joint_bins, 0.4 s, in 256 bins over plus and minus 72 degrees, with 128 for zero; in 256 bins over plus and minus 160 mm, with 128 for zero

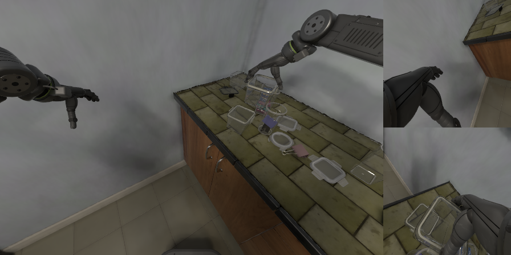R joints 123 43 -122 68 132 -63 -32, 616 -262 220, -6 -5 -100, 69 72 -7, 81, tips 0 -21 96, 18 101 98, 2 96 101, -12 92 99, -26 103 73. L joints 128 78 -113 118 80 -71 42, 487 332 193, -1 0 -100, -100 0 1, 81, tips 12 28 93, 18 -106 93, 3 -107 94, -11 -107 91, -25 -101 75. Torso joints 718. Base. Head 0 45. Camera 136 0 481, 71 0 -71, 0 -100 0

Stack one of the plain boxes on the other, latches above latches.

121 124 129 132 124 138 135 255 128 128 128 128 128 128 128 128 128 128 128 128 128 128 128 128 128 128 128 128 128 128 255 128 128 128 128 128 128 128 128 128 128 128 128 128 128 128 128 128 128 128 128 128
